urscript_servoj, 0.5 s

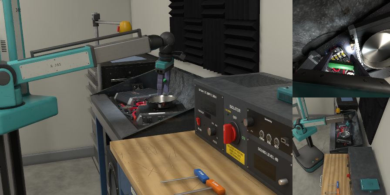R joints -49 97 243 10 -100 -135, 501 595 911, -16 8 -98, 9 -99 -9, 75. Torso joints 559. Camera 1457 -1221 1340, -49 84 -22, 87 49 -5
servoj([-0.8605, 1.6963, 0.243, 0.1752, -1.7407, -2.3481])
rq_move(105)
set_torso([0.559])

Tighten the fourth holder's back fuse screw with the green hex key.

servoj([-0.8641, 1.6968, 0.242, 0.1565, -1.7350, -2.3483])
rq_move(125)
